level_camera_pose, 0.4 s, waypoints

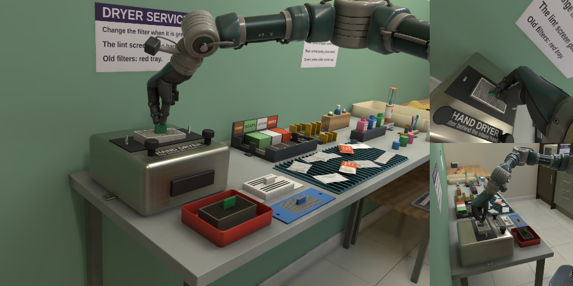R -109 207 816, 1 100 0, -69 1 72, 0, tips 15 41 125, 24 53 126, 7 52 126, -10 40 66, -22 39 59. Base. Camera 372, 2 30 95, 100 -8 0
R473552454501600500431501572000t500500500i500500500m500500500r500500500l500500500 B500500500

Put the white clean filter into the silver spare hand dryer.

R473556454t503528487i497487493m498487492r500500496l501500497
